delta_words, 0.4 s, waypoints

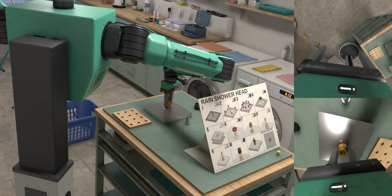R 165 760 1661, 0 100 0, -55 0 -83, 31. L -407 431 1857, 0 100 0, 96 0 -27, 110. Base. Camera 837, 3 41 91, 100 -7 0

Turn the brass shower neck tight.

R right 0 ccw 1 close 6 L right 1 B500500500
